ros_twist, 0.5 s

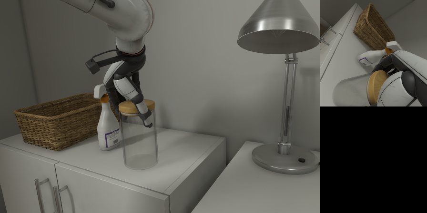R 326 -364 148, 15 -32 -94, 91 42 0, 90, tips 22 12 177, 30 123 178, 6 124 178, -17 117 172, -39 120 155. Camera -358 -293 342, 95 -20 -24, -22 -97 -6

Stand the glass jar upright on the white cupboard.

twist: {linear: {x: 0.004, y: 0.000, z: -0.005}, angular: {x: 0.00, y: 0.00, z: 0.00}}
gripper: {position: 0.076}
thumb: {thumb_x: 0.000, thumb_y: 0.000, thumb_z: 0.000}
index: {index_x: 0.000, index_y: 0.000, index_z: 0.000}
middle: {middle_x: 0.000, middle_y: 0.000, middle_z: 0.000}
ring: {ring_x: 0.000, ring_y: 0.000, ring_z: 0.000}
little: {little_x: 0.000, little_y: 0.000, little_z: 0.000}
